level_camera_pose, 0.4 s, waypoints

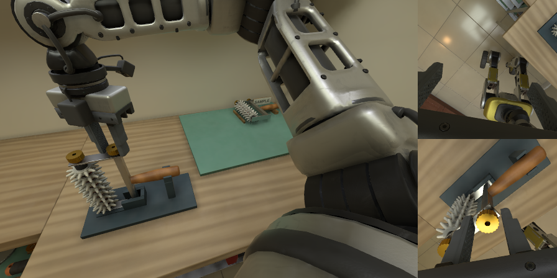R -192 213 258, 0 100 0, 98 0 -19, 35. L -396 -30 -27, 0 100 0, 70 0 72, 110. Base. Head -46 37. Camera 1271, 0 60 80, 100 0 0
R452553314500600500598500481035 L401493243500600500570500572110 B500500500 E500500

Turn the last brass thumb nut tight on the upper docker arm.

R452553314500600500573500568035
